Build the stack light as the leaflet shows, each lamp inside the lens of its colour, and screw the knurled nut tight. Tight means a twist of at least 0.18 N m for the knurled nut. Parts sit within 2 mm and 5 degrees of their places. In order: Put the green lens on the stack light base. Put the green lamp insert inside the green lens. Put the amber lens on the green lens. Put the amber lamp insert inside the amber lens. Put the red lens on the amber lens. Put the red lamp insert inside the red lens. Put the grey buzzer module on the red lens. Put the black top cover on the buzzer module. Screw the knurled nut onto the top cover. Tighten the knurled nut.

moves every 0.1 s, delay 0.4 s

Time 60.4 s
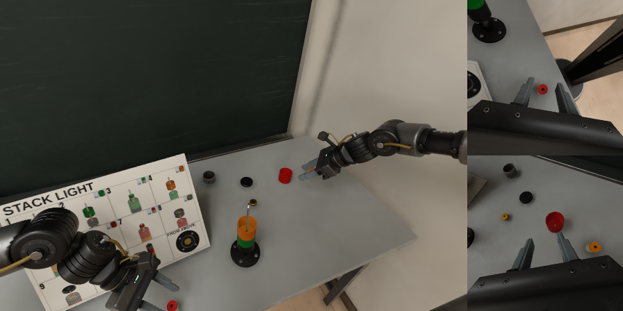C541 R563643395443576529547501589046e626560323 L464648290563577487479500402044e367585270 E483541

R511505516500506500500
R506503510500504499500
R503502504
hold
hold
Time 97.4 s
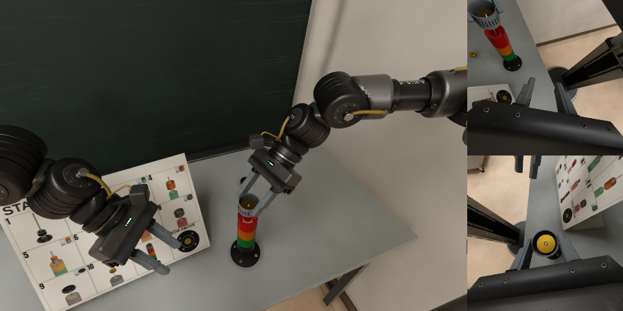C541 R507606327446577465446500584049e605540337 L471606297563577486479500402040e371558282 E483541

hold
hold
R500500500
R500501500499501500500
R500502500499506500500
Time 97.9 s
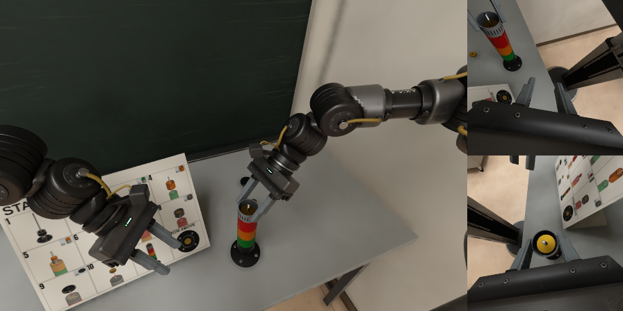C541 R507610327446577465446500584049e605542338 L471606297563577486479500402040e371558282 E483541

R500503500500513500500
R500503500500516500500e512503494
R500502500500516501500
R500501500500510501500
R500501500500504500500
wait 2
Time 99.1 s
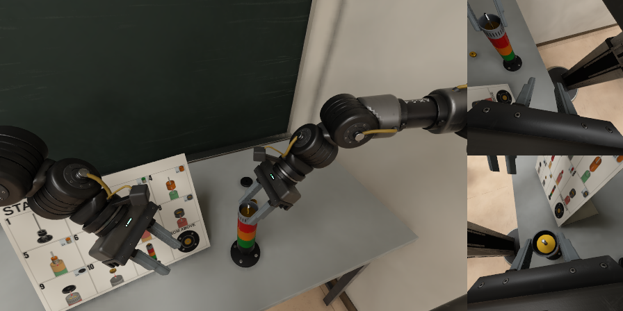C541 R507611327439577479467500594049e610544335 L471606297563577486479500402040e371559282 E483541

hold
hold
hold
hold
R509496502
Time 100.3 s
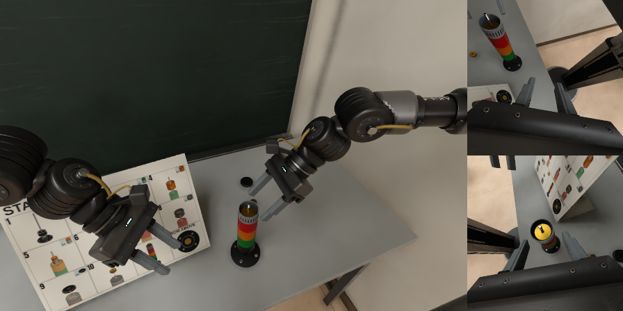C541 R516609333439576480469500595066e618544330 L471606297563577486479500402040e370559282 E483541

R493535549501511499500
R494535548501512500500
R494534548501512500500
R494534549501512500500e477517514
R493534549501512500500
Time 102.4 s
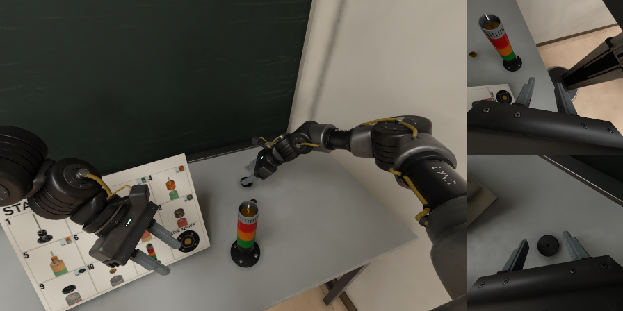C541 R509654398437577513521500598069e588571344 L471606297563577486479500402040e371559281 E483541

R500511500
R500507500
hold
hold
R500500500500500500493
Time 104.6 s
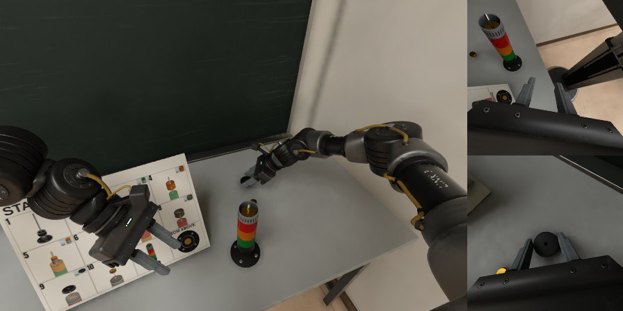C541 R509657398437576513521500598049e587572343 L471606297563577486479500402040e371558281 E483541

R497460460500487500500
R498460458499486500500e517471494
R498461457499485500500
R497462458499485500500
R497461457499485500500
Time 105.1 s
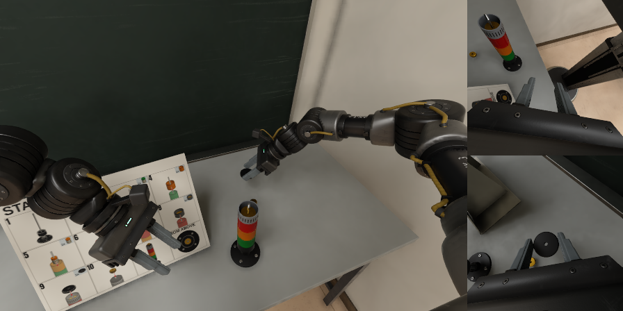C541 R508636385436576504506499600049e597559342 L471606297563577486479500402040e370558281 E483541

R497461458499485499500
R498462458500485499500
R498462457500486500500e507476493
R498463456499486500500e506475493
R498465455499485500500
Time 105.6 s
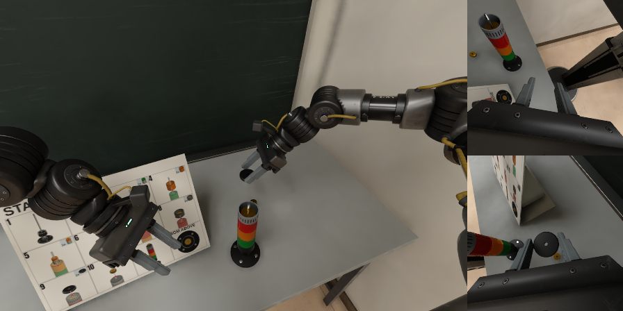C541 R508616363437577488481500598049e604546339 L471606297563577486479500402040e371559281 E483541

R498472455499485500500
R498481457499487500500
R498490463499490500500
R499495470499492500500
R499498479500494500500
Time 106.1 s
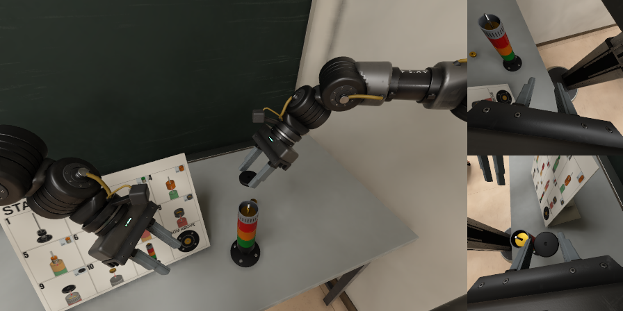C541 R507598341442577473457499590049e606535336 L471605297563577486479500402040e371558282 E483541

R499499487500496500500
hold
R500500498
hold
hold
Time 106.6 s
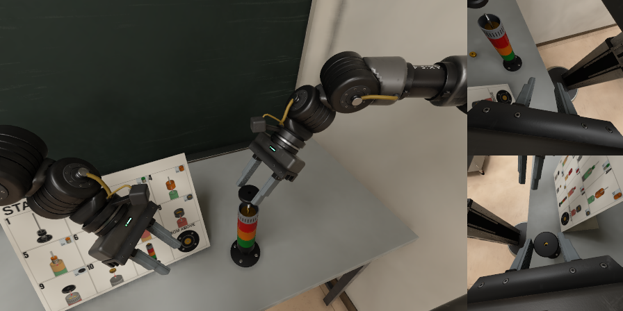C541 R506595327446577465446500584049e606533335 L471605297563577486479500402040e370558282 E483541

hold
R500506501
R500512501
R500516501
R501515501
R501513501e499503501
R500511500
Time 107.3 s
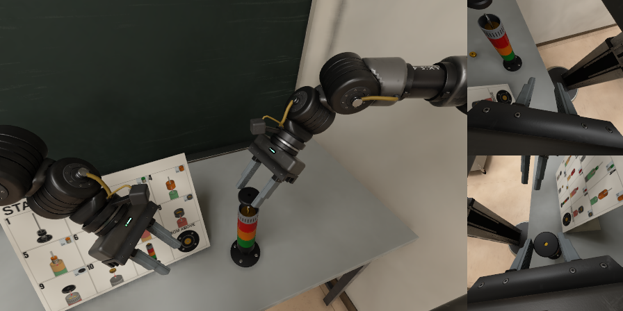C541 R506596327446577465445500584049e606535336 L471605297563577486479500402040e371558282 E483541

R499508500
R500506499
R501503500
R501501500
R500500500
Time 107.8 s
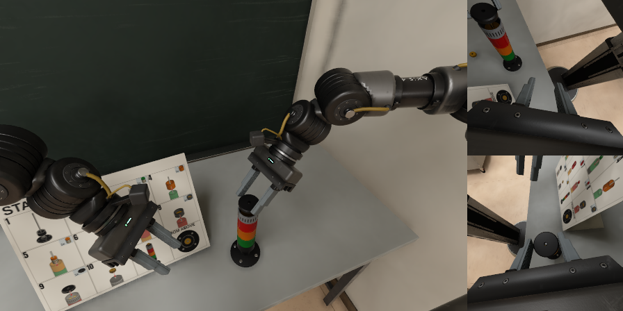C541 R506603327446577465445500584049e605537337 L471605297563577486479500402040e370558282 E483541

hold
hold
R500501499
R500501498500499500500
R500502498500494500500
R500503499500487500500
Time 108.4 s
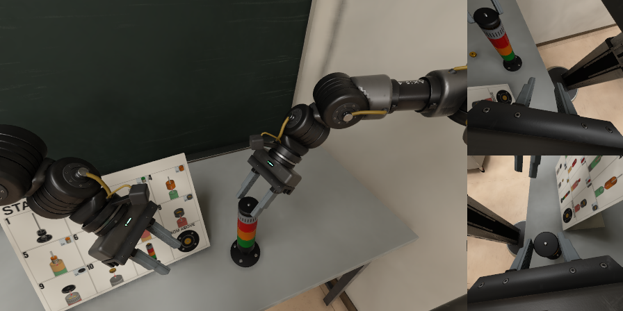C541 R507604327446577465445500584049e605538337 L471605297563577486479500402040e371558282 E483541

R500504499499483500500
R500503499500484500500
R500502499500490500500
hold
hold
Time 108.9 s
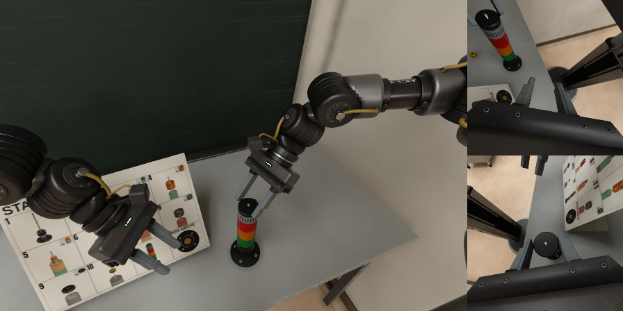C541 R507606327452577457433500574049e600538339 L471605297563577486479500402040e370558281 E483541

hold
hold
R500500499500500500517
hold
hold
hold
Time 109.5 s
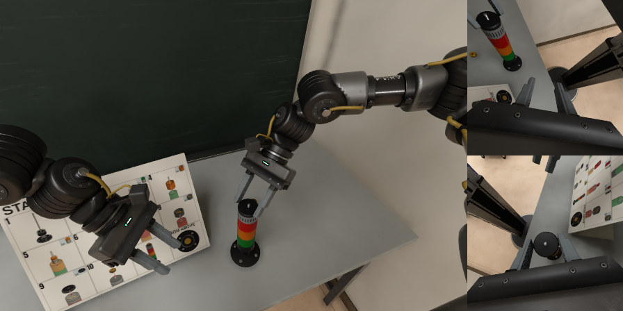C541 R507606326456577453427500568049e597537340 L471605297563577486479500402040e371558282 E483541

hold
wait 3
R506496507
R513493515
R521491524501498499500
R523495528502496498497
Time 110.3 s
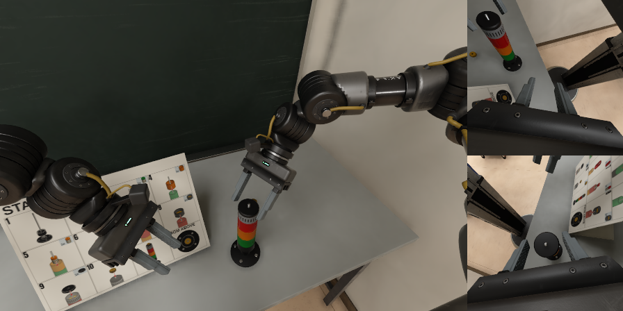C541 R507606326456576453427500568066e598537340 L471605297563577486479500402040e371558281 E483541

R517506526505492496500
R508520521507488494500e472486509
R502527519509485493497e462488512
R501530519510485493495
R502531519510485494500
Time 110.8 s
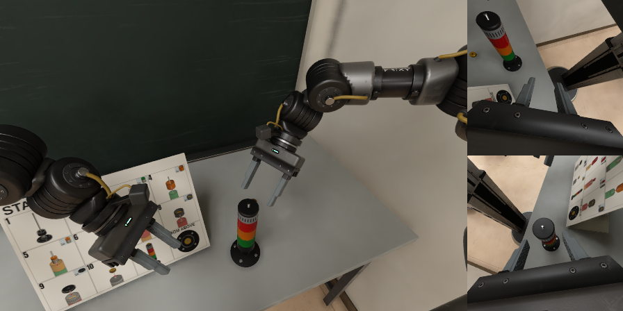C541 R515604337459578453424500565064e598533339 L471605297563577486479500402040e370558282 E483541

R503530519510484494497
R502530520511484495500
R501530520511485496500
R501530521512485496500e475511506
R501529521512485497495e478515506
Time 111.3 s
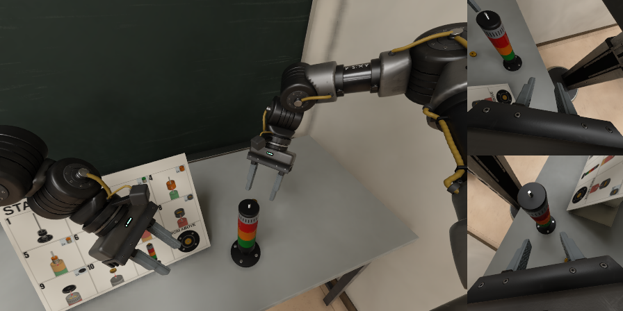C541 R517618347479588458410500544055e579530344 L471606297563577486479500402040e371558282 E483541

R500529521511485498500e481516505
R501529521511485498500e485517504
R500530520512485499500e487518503
R499529520512485500496e491519503
R499527520511486500500e494519503
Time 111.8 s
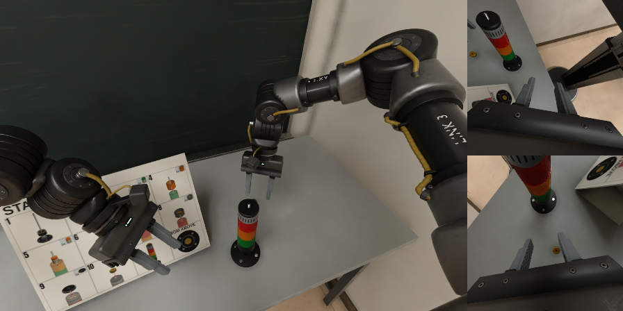C541 R517634357495596472401500517050e566536347 L471606297563577486479500402040e371559282 E483541

R499524518510487500500e495517502
R499520514509489501500e498514501
R499516511507492501500
R499510508505495501500
R500506505503497501500
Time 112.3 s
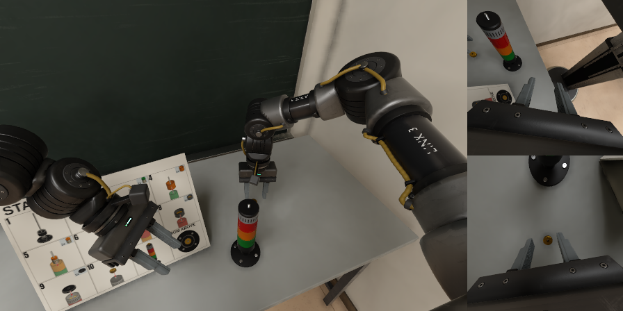C541 R517648368501600491400500491046e561546349 L471606297563577486479500402040e371559282 E483541

R500502502501498501500
hold
hold
R500507500
R500513500
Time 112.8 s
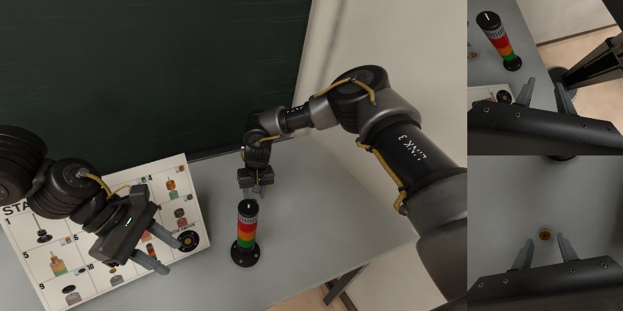C541 R516654372500600500402500480046e561549349 L471606297563577486479500402040e371558282 E483541

R501517500e499516500 Le500501500
R501516501e502519500
R501513500
R500508500
R499503499501500500500
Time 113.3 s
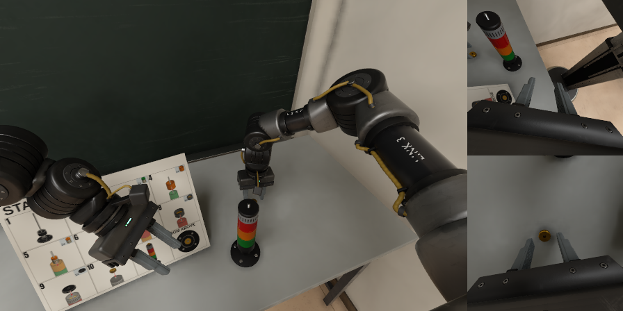C541 R516658372500600500402500479046e560553349 L471606297563577486479500402040e371558282 E483541

hold
R500500500
R500500501500500500493
hold
hold
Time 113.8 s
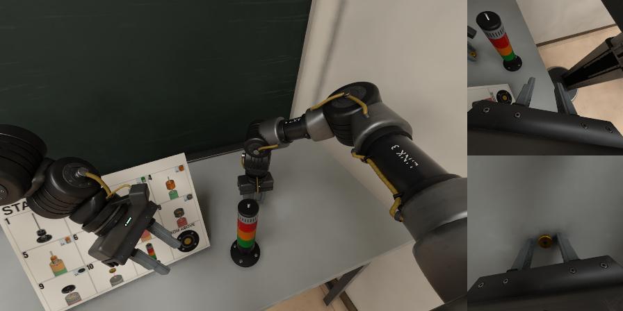C541 R517662372500600500402500479046e561557349 L471605297563577486479500402040e371558282 E483541

R500499499500500500493
hold
R500500500500500500493
hold
R500500500500500500493
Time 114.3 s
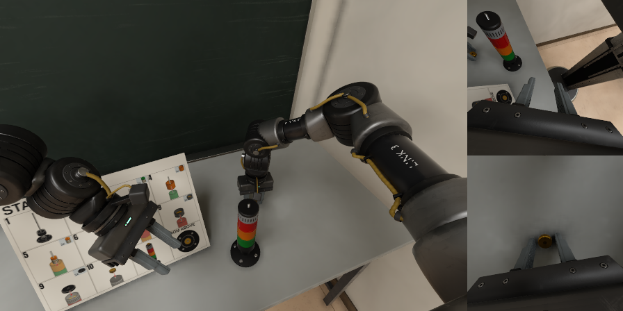C541 R517663373500600500402500479033e560557349 L471605297563577486479500402040e371558282 E483541

hold
R500500500500500500493
hold
hold
R500490500
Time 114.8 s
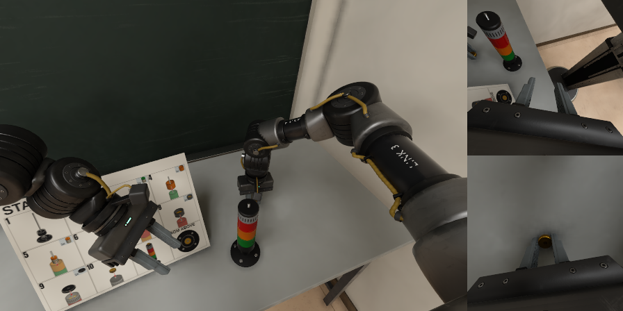C541 R517662373500600500402500479025e561557349 L471605297563577486479500402040e371558282 E483541

R500478499500499500500
R500463496500496500500
R499454492500492500500
R498454488500487500500
R497460485499483500500
R497464484499480499500
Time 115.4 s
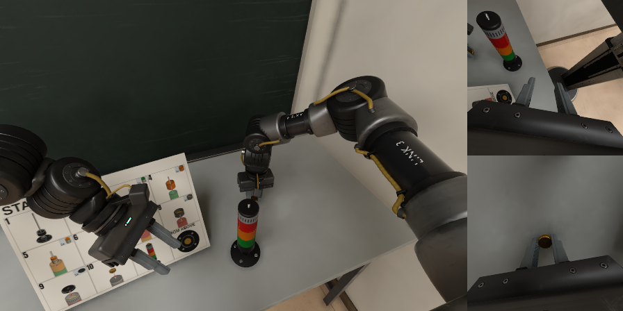C541 R516654372500600500403500477025e563551349 L471605297563577486479500402040e371558281 E483541

R497465485499480499500
R497466484500481500500
R497465483500481500500e503470493
R497465484500481500500
R496465484499480500500
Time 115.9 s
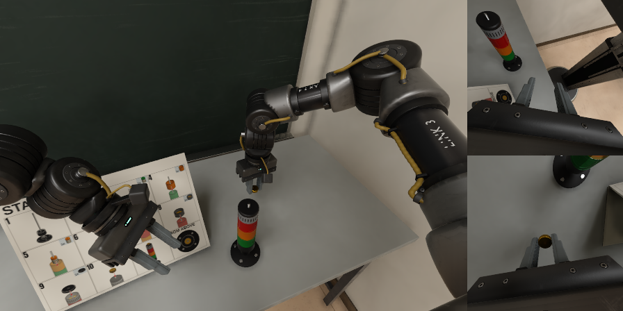C541 R515634365500600500414500449025e566535347 L471605297563577486479500402040e371558281 E483541

R496466484499480500500
R496466483499481500500
R497469482500481500500
R496471480500481500500
R496475478500481499500
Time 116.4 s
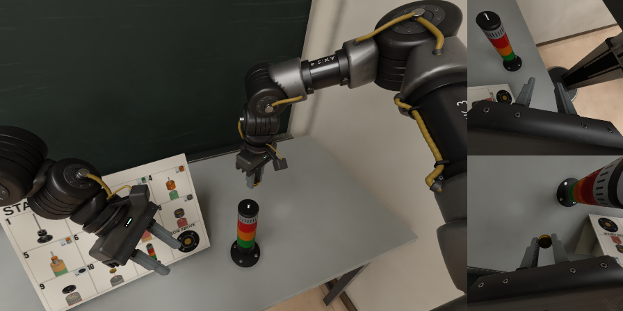C541 R514616357500600500437500423025e568521343 L471606297563577486479500402040e371559282 E483541

R494478476499481499500e497479490
R494482473499481500500e497481490
R494486472500481500500
R495490471500482500500
R495494472499484500500
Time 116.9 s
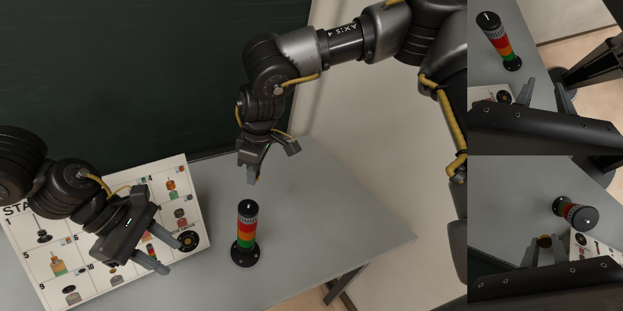C541 R511602346500600500466500406025e568510338 L471606297563577486479500402040e370559282 E483541

R495497475499486500500
R495498480500489500500
R497499486500493500500
R498500491500494500500
R499500496499485500500
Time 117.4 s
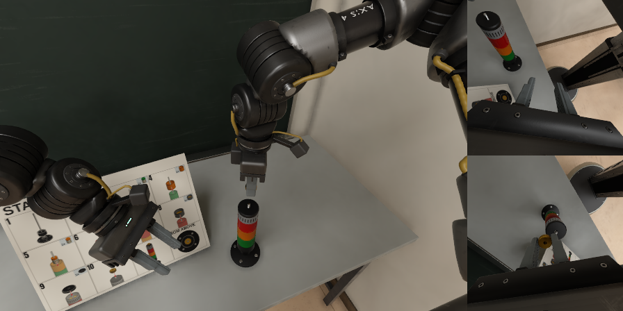C541 R509597332500600500496500400025e566504335 L471606297563577486479500402040e371559282 E483541

R500500499499474500500
R500500500500468500500e500497498
R500500500500470500500
R500499500500480500500
hold
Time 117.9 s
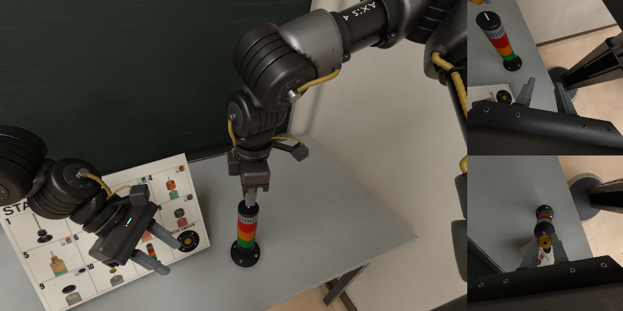C541 R508597328500600500522500402025e565504335 L471606297563577486479500402040e371559282 E483541

hold
hold
R501507500
R501513500
R501516501
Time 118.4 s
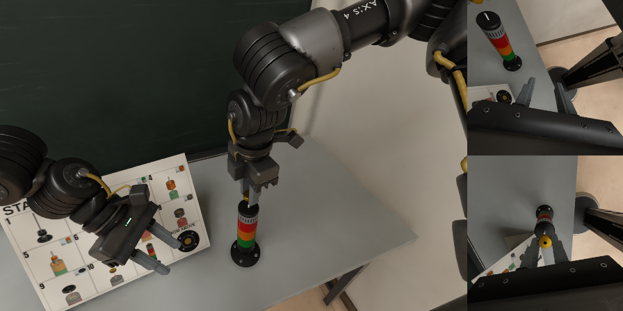C541 R508597328500600500549500413025e565503334 L471606297563577486479500402040e371559282 E483541

R500515501
R500512500
R500507500
R500503499
hold
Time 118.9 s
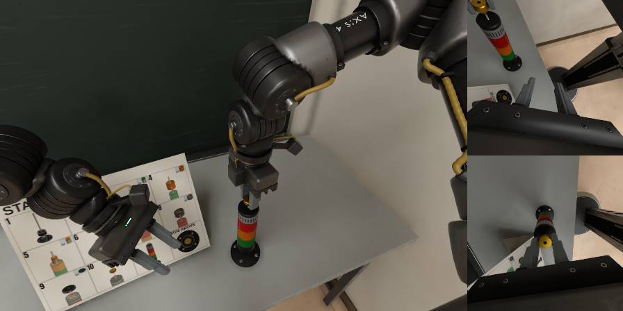C541 R508603328500600500549500413025e564507336 L471606297563577486479500402040e371559281 E483541

hold
R500502499500522500490
R500502499500544500500e499501501
R500501499500555500500
R500501499500556500500
R500501500500556500500e501503501
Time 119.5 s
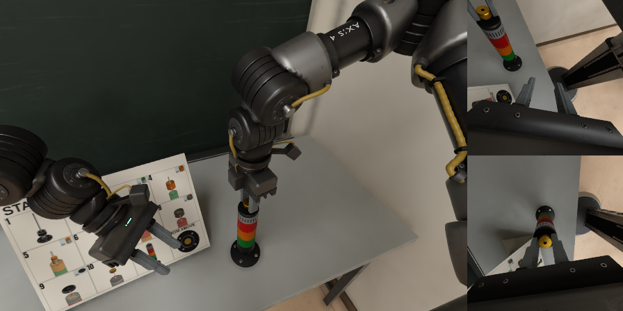C541 R508604328500600500546500411025e563508337 L471606297563577486479500402040e371559282 E483541

R500501500500557500500
R500501500500557500500
R500501500500557500500e501502502
R500501500500557500500
R500501500500556500500e500501501
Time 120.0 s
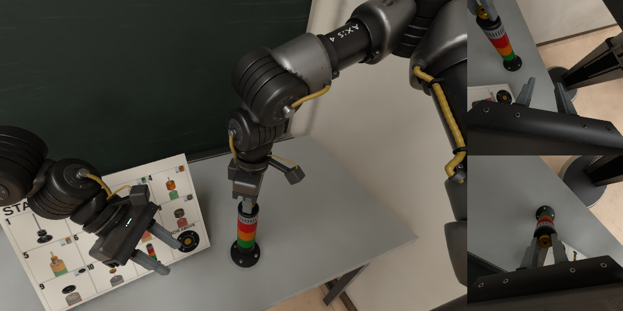C541 R508604328500600500455500411025e563509338 L471606297563577486479500402040e371559282 E483541

R500501500500556500500
R500501500500556500500
R500501500500557500500e500502501
R500501500500557500500
R500501500500556500500
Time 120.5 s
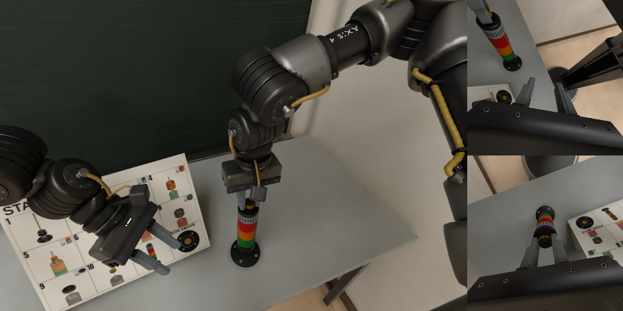C541 R508605328500600500401500490025e564510338 L471606297563577486479500402040e371559282 E483541

R500501500500556500500e500502501
R500501500500556500500
R500501500501556500500
R500501500500556500500e500502501
R500501500500556500500
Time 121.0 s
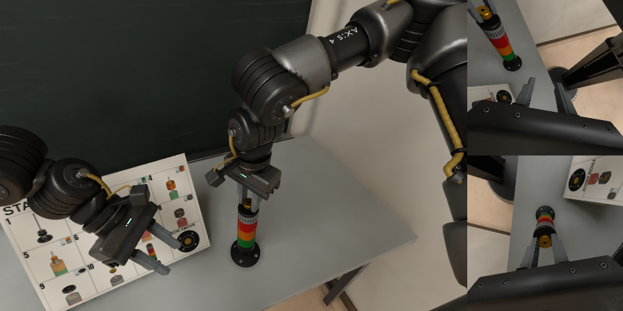C541 R508605328500600500438500578025e564511339 L471606297563577486479500402040e371559282 E483541

R500501499500556500500
R500501499500552500500e501502501
R500501499500533500500
R500501499500514500500
hold
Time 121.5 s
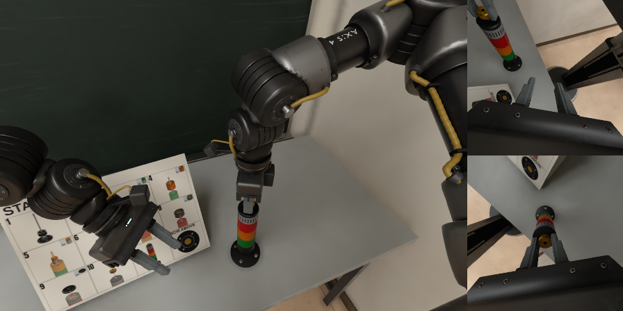C541 R508605328500600500532500595025e564512340 L471606297563577486479500402040e371559282 E483541

hold
R500501499500499500510
R500501499500499500509
hold
R500500500500500500500
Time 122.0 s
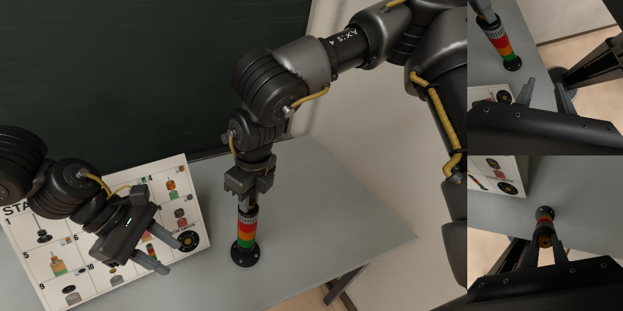C541 R508605328500600500567500575025e564512339 L471606297563577486479500402040e371559281 E483541

R500499500500497500500
R500500500500478500500
R500500500500458500500
R500500500500447500500e500497499
R500499500500445500500
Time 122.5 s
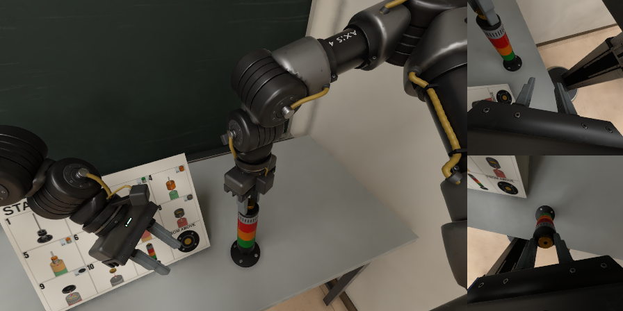C541 R508605328500600500565500576034e564512339 L471606297563577486479500402040e371559282 E483541

R500500500500444500500
R500500500500444500500e501498499
R501500500500445500500
R500500500500445500500
R500500500500445500500e499496498
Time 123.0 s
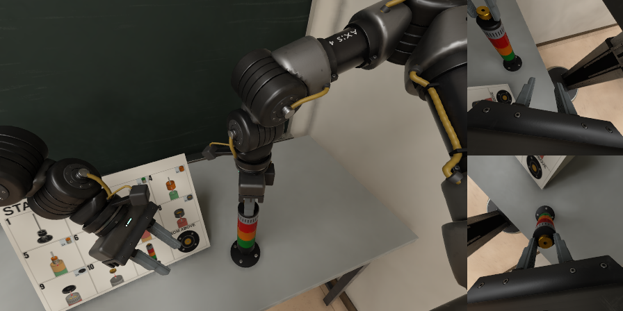C541 R508605328500600500483500599034e564512339 L471606297563577486479500402040e371559282 E483541

R500500500500444500500
R500499500501444500500
R500500500500445500500
R500500500500444500500e499497499
R500500500500445500500
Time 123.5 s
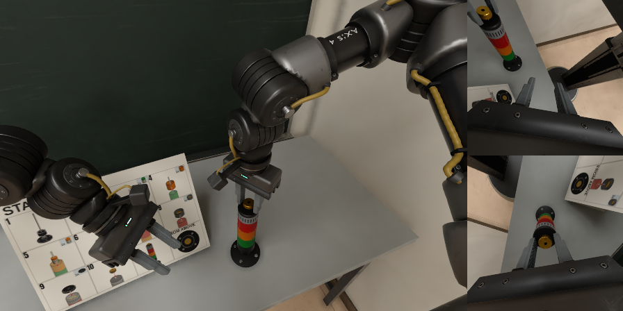C541 R508605328500600500408500540034e564510338 L471606297563577486479500402040e371559282 E483541

R500499500500444500500
R500500499500445500500e499497498
R500500500500444500500
R500500500500445500500
R500500500500445500500
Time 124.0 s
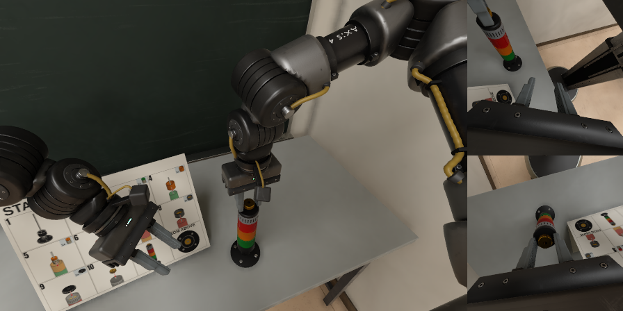C541 R508605328500600500416500446034e563510338 L471606297563577486479500402040e371559282 E483541

R500500500500445500500e499496498
R501500500500445500500
R500499500500445500500
R500499499500444500500
R500500500500444500500e500497499
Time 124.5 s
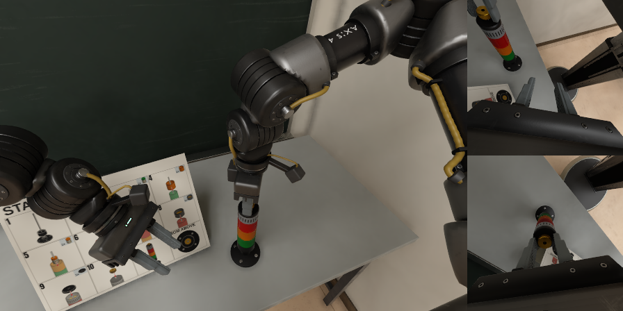C541 R508605328500600500499500400034e563509337 L471606297563577486479500402040e371559281 E483541

R500500500500445500500
R500500500500445500500
R500500500500445500500e500498498
R500500500500448500500
R500500500500466500500
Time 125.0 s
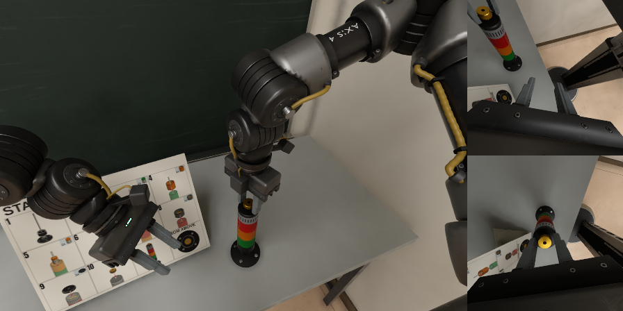C541 R508605328500600500583500445034e563507337 L471606297563577486479500402040e371559281 E483541

hold
hold
R500500500500500500466
hold
hold
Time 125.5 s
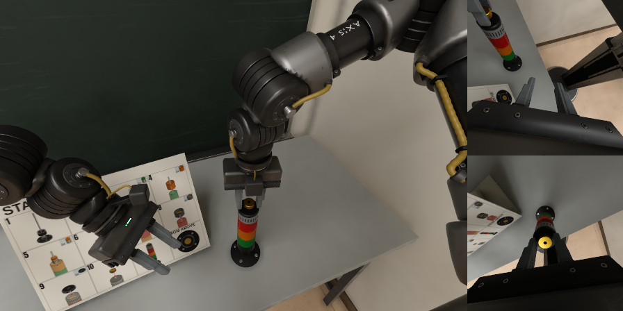C541 R508605328500600500599500511034e563507337 L471605297563577486479500402040e371559282 E483541

hold
R500500500500504500500
R500500500500522500500
R500500500500542500500e499500500
R500500500500553500500
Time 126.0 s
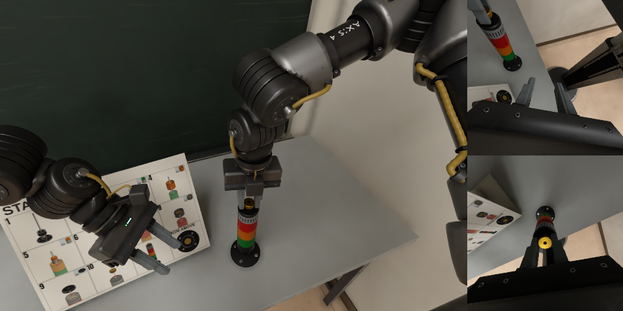C541 R508605328500600500599500511024e563507336 L471605297563577486479500402040e371559282 E483541

R500500500500555500500
R500500500500555500500
R500500499500556500500e501501501
R500500499500556500500
R500500499500555500500
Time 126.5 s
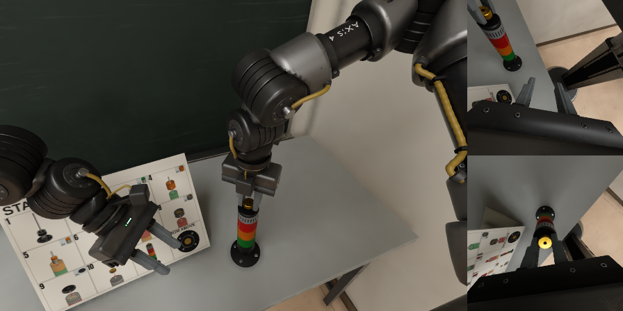C541 R508605328500600500584500445024e563508337 L471606297563577486479500402040e371559282 E483541

R500500499500555501500e501501501
R500500499500555501500
R500500499500556500500
R500500499500556500500e501502501
R500500499500555500500
